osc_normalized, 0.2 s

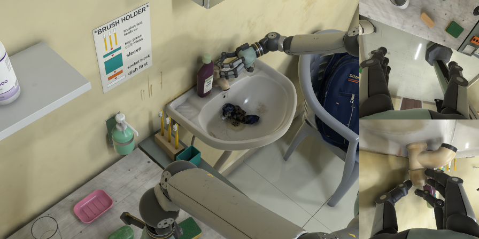R 726 -381 177, 58 76 -31, -79 61 0, 30, tips 0 -24 144, 23 20 146, 0 24 147, -23 -5 141. L 458 444 340, 0 0 -100, 0 -100 0, 126, tips 0 76 145, 23 -74 147, 0 -74 147, -23 -74 147. Base. Camera 233 756 1259, 34 -57 -75, -85 -53 1

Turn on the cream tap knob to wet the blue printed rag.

[0.000, 0.000, 0.000, 0.000, 0.000, 0.000, 0.76, 0.000, 0.000, 0.000, 0.000, 0.000, 0.000, 0.000, 0.000, 0.000, 0.000, 0.000, 0.000, 0.000, 0.000, 0.000, 0.000, 0.000, 0.000, -1.00, 0.000, 0.000, 0.000, 0.000, 0.000, 0.000, 0.000, 0.000, 0.000, 0.000, 0.000, 0.000, 0.000, 0.000, 0.000]
